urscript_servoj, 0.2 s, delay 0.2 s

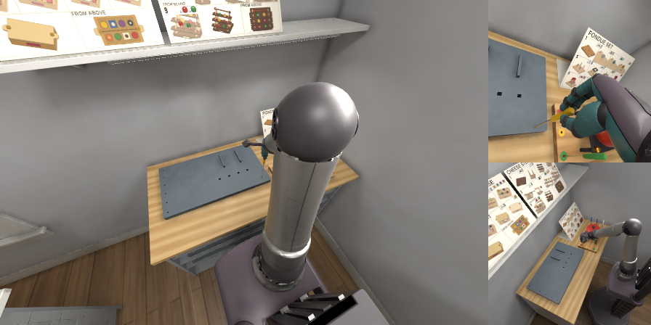R joints 19 14 -7 123 3 3 0, 474 -186 252, 6 -3 -100, 88 -47 7, 4, tips 15 35 124, 24 53 126, 6 54 125, -10 38 58, -22 40 52. Torso joints 809. Base. Camera 13 123 832, 60 -26 -76, -39 -92 0
servoj([0.3301, 0.2410, -0.1279, 2.1393, 0.0530, 0.0492, -0.0066])
rq_move(245)
set_thumb([0.015, 0.035, 0.124])
set_index([0.024, 0.053, 0.126])
set_middle([0.006, 0.054, 0.125])
set_ring([-0.010, 0.038, 0.058])
set_little([-0.022, 0.040, 0.052])
set_torso([0.809])
set_base([0.000, 0.000, 0.0000])

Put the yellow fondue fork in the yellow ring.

servoj([0.5350, 0.3697, -0.1338, 2.0301, 0.0803, 0.0236, -0.0142])
rq_move(255)
set_thumb([0.016, 0.044, 0.121])
set_index([0.023, 0.048, 0.124])
set_middle([0.006, 0.049, 0.122])
set_little([-0.021, 0.040, 0.052])
set_base([0.000, 0.000, -0.0001])
